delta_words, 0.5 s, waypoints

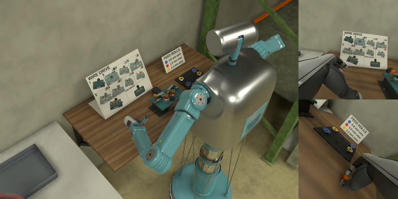R 483 1446 1538, 0 100 0, -67 0 75, 8, tips 15 31 125, 15 65 125, 6 44 74. L -76 1304 1056, 34 67 66, 89 0 -46, 54, tips 15 0 125, 15 -94 125, 6 -43 74. Base. Camera 1461, 0 73 68, 100 0 0

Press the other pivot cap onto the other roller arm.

R right 0 close 8t501507498i501491499m500500498 L open 1t500500500i500500500m500500500 B500500500
